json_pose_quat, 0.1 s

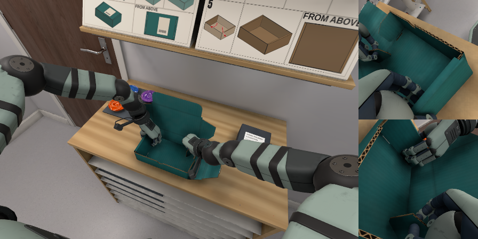R 524 -45 38, 27 -1 -96, 49 86 13, 0, tips 15 30 90, 16 42 92, 6 38 53, -9 36 47. L 503 131 30, 1 26 -97, 2 97 26, 26, tips 13 -21 104, 18 -59 105, 4 -60 105, -11 -56 102. Base. Camera 153 -125 645, 62 22 -75, 36 -93 2
{"right": {"position": [0.524, -0.045, 0.038], "rotation": [0.131, 0.259, 0.956, 0.032], "gripper": 0.000, "thumb": [0.015, 0.030, 0.090], "index": [0.016, 0.042, 0.092], "middle": [0.006, 0.038, 0.053], "ring": [-0.009, 0.036, 0.047]}, "left": {"position": [0.503, 0.131, 0.030], "rotation": [0.002, 0.010, 0.991, 0.130], "gripper": 0.026, "thumb": [0.013, -0.021, 0.104], "index": [0.018, -0.059, 0.105], "middle": [0.004, -0.060, 0.105], "ring": [-0.011, -0.056, 0.102]}, "base": [0.000, 0.000, 0.000]}

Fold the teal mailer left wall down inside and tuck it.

{"right": {"position": [0.525, -0.047, 0.033], "rotation": [0.129, 0.259, 0.957, 0.031], "thumb": [0.020, 0.052, 0.078], "index": [0.023, 0.020, 0.067]}, "left": {"position": [0.504, 0.130, 0.029], "rotation": [0.003, 0.009, 0.992, 0.127], "gripper": 0.025, "thumb": [0.013, -0.022, 0.104], "ring": [-0.010, -0.056, 0.102]}}
